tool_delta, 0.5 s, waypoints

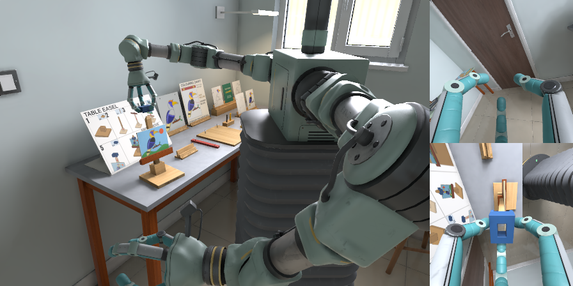R -288 322 1135, 15 98 -12, 31 -16 -94, 42, tips 0 -29 147, 26 16 146, -24 14 146. L -152 385 384, -97 13 21, 21 0 98, 51, tips 0 34 147, 29 -16 146, -29 -17 147. Base. Camera 1405, 1 39 92, 100 -1 0

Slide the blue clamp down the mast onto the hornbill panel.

R502497541500500500485t500506498i493495497m506497498 L500500500t500500500i499499501m501501500 B500500500
